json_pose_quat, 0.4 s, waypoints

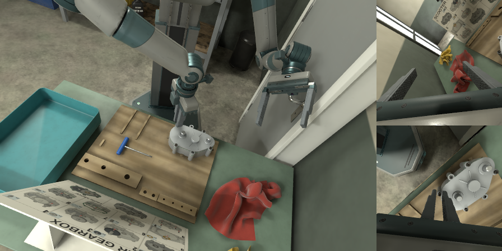R 526 2 79, 0 0 -100, 94 34 0, 16. L 643 289 268, 88 -32 -36, -48 -55 -68, 128. Base. Camera 1041 -102 757, -58 17 -79, 4 98 18
{"right": {"position": [0.526, 0.002, 0.079], "rotation": [0.001, -0.575, -0.818, 0.001], "gripper": 0.016}, "left": {"position": [0.643, 0.289, 0.268], "rotation": [0.133, -0.688, 0.454, -0.550], "gripper": 0.128}, "base": [0.000, 0.000, 0.000]}

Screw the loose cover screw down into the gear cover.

{"right": {"rotation": [0.000, -0.107, -0.994, 0.001]}, "left": {"rotation": [0.133, -0.689, 0.455, -0.549]}}
